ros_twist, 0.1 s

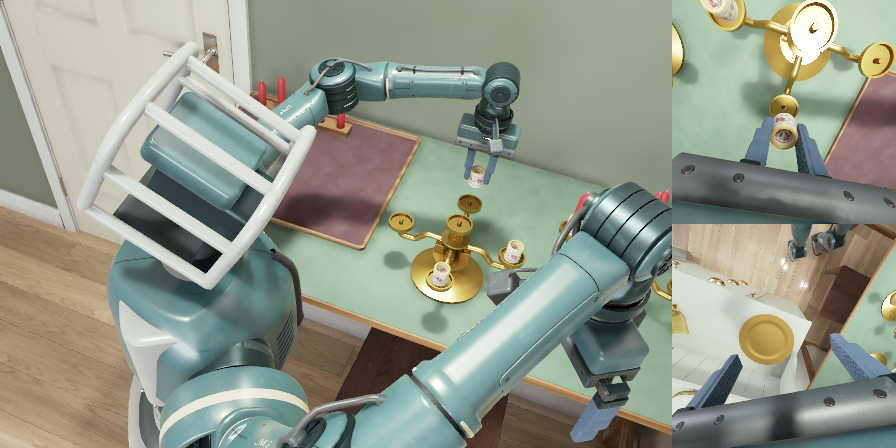R 372 -305 473, 0 0 -100, 0 100 0, 110. L 569 299 190, -1 -1 -100, -86 51 0, 28. Base. Camera 58 -603 1040, 17 68 -71, 98 -20 4

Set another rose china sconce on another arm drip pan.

right_twist: {linear: {x: 0.000, y: 0.000, z: 0.000}, angular: {x: 0.00, y: 0.00, z: 0.00}}
right_gripper: {position: 0.110}
left_twist: {linear: {x: 0.001, y: -0.003, z: -0.023}, angular: {x: 0.00, y: 0.00, z: 0.00}}
left_gripper: {position: 0.024}
cmd_vel: {linear: {x: 0.000, y: 0.000}, angular: {z: 0.00}}
